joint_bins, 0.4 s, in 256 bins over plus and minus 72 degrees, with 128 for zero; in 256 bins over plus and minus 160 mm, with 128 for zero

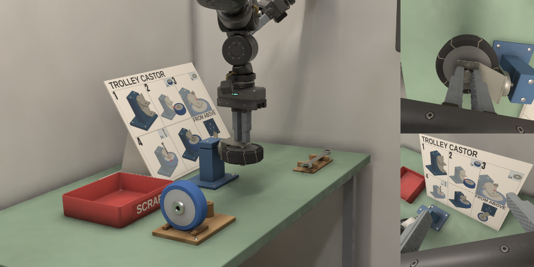R joints 122 -10 134 116 77 -25 -47, 604 -262 369, 66 39 -63, 54 -84 5, 110. L joints 85 -1 -108 81 -71 -2 69, 504 13 134, 0 0 -100, 97 -22 0, 12. Torso joints 872. Base. Camera -53 1321 472, 44 -87 -22, -89 -45 -4

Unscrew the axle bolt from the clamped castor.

128 128 128 128 128 128 128 255 128 128 128 128 128 128 211 0 127 128 128 128
